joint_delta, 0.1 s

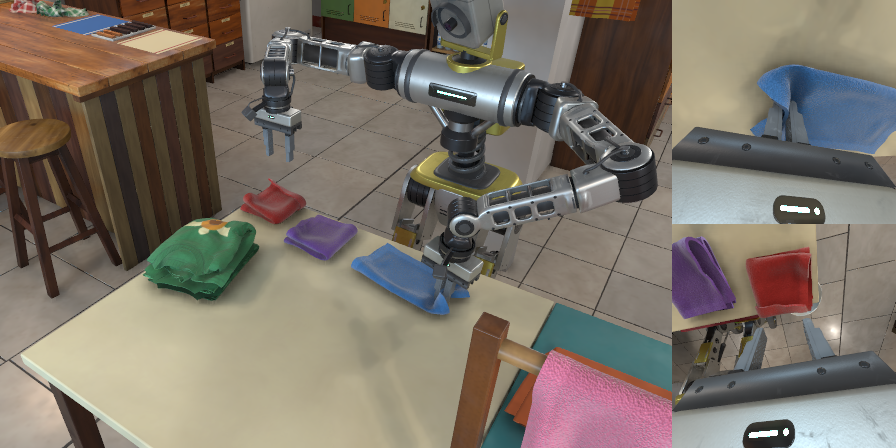R joints 75 90 -68 128 -86 95 35, 307 -358 991, 0 0 -100, 6 -100 0, 52. L joints 94 44 -115 108 -91 63 55, 409 164 857, -1 -10 -99, -12 -99 10, 7. Torso joints 414. Base. Camera 1286 509 1659, -68 -48 -56, -58 81 1

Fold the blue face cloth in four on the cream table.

R500499500499500501500500 L497496499498499498502498 B500500500
